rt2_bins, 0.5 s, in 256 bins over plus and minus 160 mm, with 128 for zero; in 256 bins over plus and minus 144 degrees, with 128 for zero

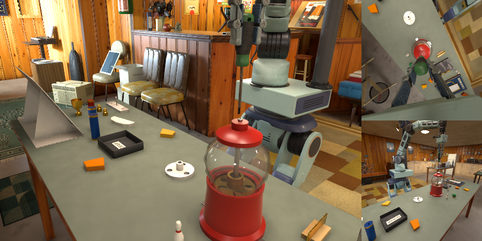R 456 272 456, 0 0 -100, -98 21 0, 30. Base. Camera 864 665 486, -51 -78 -36, -84 55 0

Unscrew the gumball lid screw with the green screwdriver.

0 129 132 118 128 128 129 255 128 128 128
